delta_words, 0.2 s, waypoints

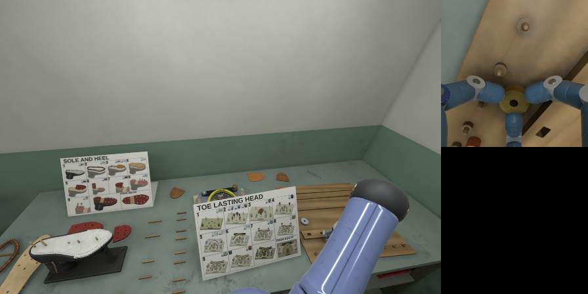R 511 790 409, -1 100 0, -8 0 100, 24, tips 0 -20 132, 17 10 131, -18 10 132. Base. Camera 807, 0 56 83, 100 0 0

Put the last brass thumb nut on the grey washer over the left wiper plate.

R left 4 up 54 away 3 tipaway 0 close 15t500503499i495498498m506498497 B500500500
